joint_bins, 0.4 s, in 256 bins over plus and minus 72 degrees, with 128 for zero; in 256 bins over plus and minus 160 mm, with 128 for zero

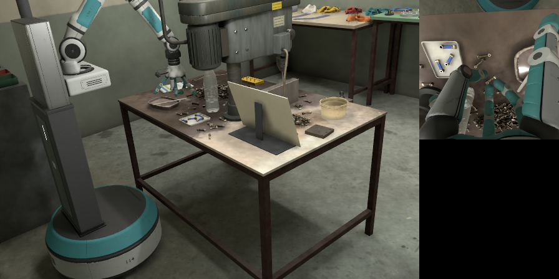R joints 21 30 118 -1 32 -54, 482 -167 114, -1 -1 -100, 83 55 -2, 19, tips 0 -18 145, 110 -35 132, 10 14 145, -10 14 145, -110 -35 132. Torso joints 659. Base. Camera -490 -1823 728, 51 75 -42, 80 -60 -9

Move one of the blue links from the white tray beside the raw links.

143 144 113 125 127 117 5 128 132 126 123 129 132 126 126 126 130 126 126 132 129 132 128 128 128 128
